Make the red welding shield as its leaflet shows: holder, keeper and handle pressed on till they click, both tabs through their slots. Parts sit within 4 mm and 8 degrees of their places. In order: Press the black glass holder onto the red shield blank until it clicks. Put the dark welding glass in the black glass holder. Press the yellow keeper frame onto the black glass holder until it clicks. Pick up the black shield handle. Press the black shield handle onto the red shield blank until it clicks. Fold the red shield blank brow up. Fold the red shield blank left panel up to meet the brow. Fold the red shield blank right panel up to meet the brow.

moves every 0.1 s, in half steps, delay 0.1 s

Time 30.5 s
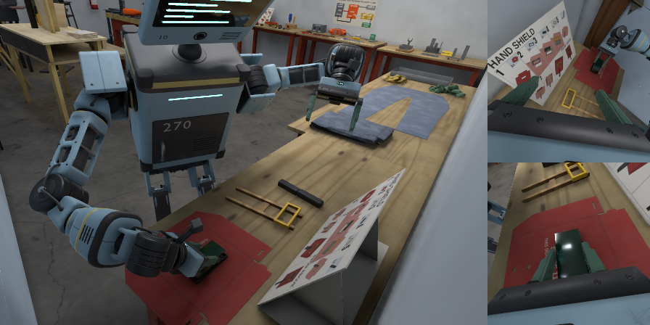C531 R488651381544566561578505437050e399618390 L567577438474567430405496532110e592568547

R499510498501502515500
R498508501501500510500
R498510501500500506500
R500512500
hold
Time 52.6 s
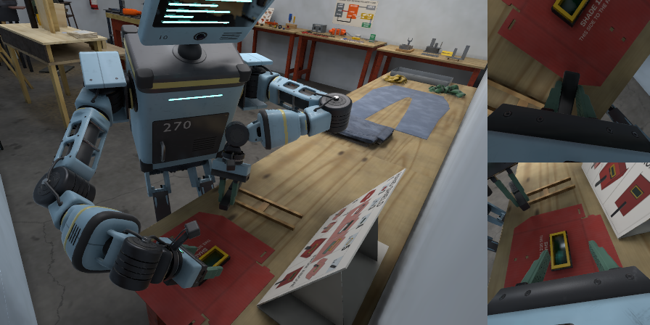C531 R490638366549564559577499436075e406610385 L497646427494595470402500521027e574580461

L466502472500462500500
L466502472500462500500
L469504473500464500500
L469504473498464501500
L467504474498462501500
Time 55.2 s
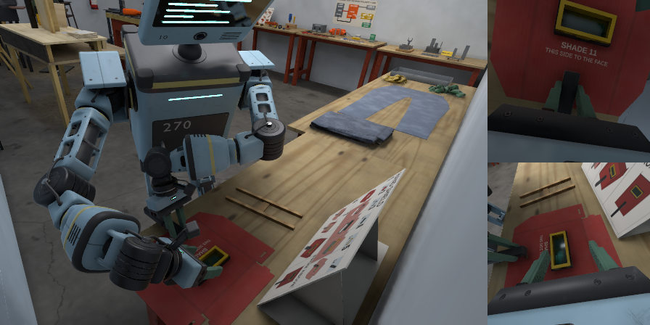C531 R490638366549564559577499436075e406610385 L466656400524595481437500422027e524594438

hold
hold
L500500500
hold
hold
L500506500
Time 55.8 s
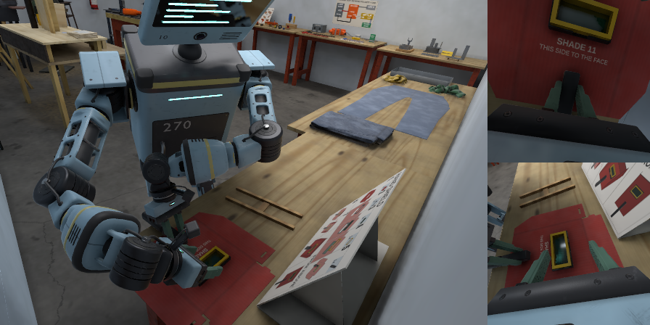C531 R490638366549564559577499436075e406610385 L466658399523595481438499422027e523595438

L500512500
L500516500
L500522500
hold
hold
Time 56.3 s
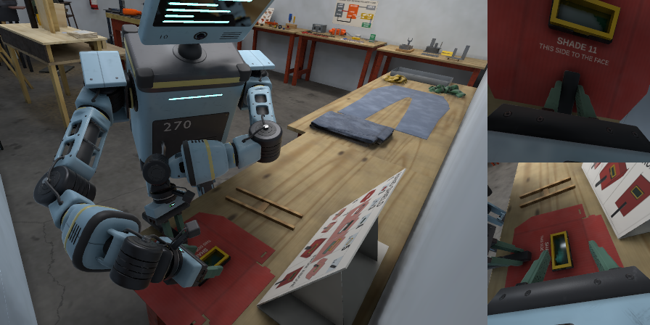C531 R490638366549564559577499436075e406610385 L466659399524595480438499422027e523595438

hold
R507498489501504502497 L498510501
R516496479502512506492 L499500503
R525492470501520508500 L496498512502506499500
R530498466501522510500 L491498522500512500500
R522530477503516508500 L488498536500516500500
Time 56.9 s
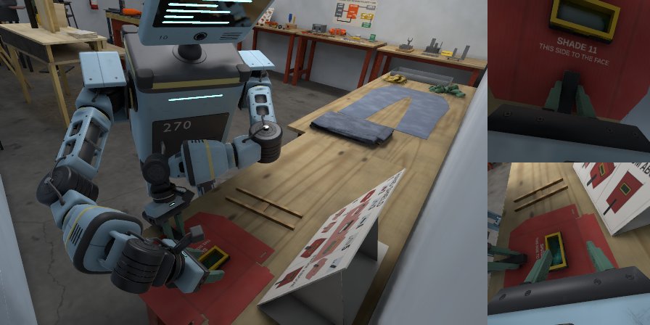C531 R494637361552566554570503428067e410607385 L465659401523595480435500424027e524595438

R511562490501508504500 L486500543502520499500
R501564496 L486500537502518499500
R499544498 L489500527500512500500
R500524500 L493506515500506500500
L498512505
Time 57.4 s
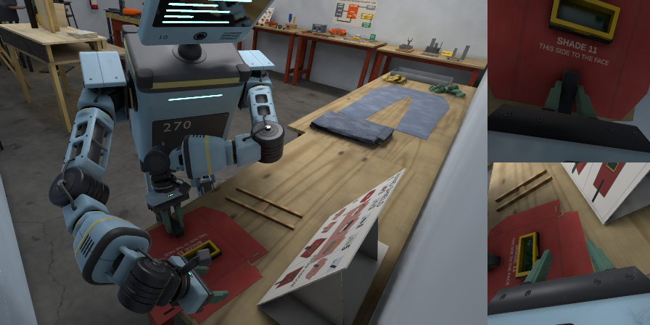C531 R496650359553567552566506425067e414611387 L462659410520595477425499434027e525595439

hold
L499512503
hold
R500500500
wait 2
R496516495500502500500
R495532491
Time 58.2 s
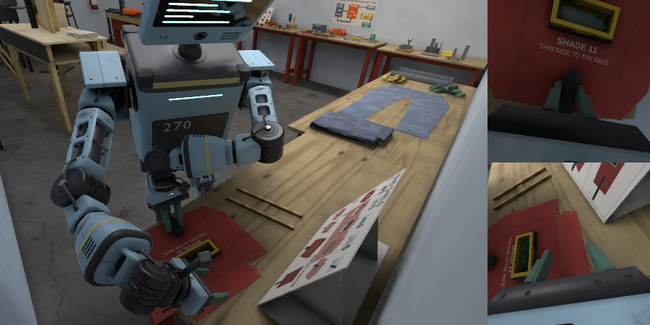C531 R496651359553567552566506425067e414611387 L462659410520595476425499434027e525595439

R495538493500502500500
R497532497
R493520505
R490510512
R488510513
